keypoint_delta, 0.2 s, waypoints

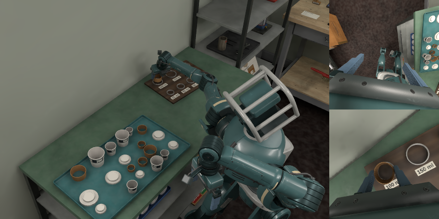R -11 1361 1789, -20 90 38, 89 1 45, 54. L 150 994 698, 0 100 0, -44 0 90, 110. Base. Camera 1422, 2 67 74, 100 -2 0

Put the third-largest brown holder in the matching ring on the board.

R500502499503500503495500499 L500500500 B500500500
